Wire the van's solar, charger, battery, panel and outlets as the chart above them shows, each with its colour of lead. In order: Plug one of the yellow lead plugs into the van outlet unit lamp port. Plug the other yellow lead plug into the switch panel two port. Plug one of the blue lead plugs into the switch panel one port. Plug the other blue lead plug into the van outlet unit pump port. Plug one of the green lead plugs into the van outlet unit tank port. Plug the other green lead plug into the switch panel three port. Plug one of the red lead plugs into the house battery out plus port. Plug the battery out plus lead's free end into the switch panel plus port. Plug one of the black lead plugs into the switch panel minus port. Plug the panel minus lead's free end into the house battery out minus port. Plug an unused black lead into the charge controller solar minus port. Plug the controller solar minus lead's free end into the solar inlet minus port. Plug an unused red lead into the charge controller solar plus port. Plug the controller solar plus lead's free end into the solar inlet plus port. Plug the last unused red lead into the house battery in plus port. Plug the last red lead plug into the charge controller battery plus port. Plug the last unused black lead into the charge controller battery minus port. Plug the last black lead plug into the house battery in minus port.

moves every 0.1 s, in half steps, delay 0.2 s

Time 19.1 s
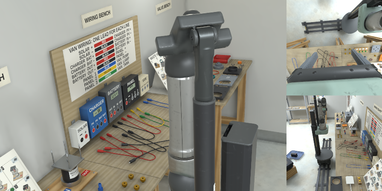C523 R536622569500600500456500410110e517577482

hold
B500498500
B500494500
B500487500
B500480500
B500474500
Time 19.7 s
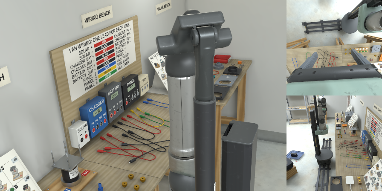C523 R537622571500600500456500410110e517577483

B500468500
B500462500
B499457500
B499452500
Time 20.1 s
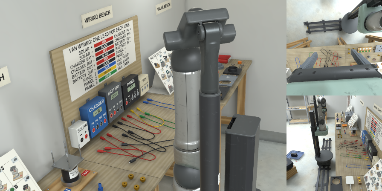C523 R542622582500600500456500410110e522577493

B500448501
B500443501
B500439500
B499436500
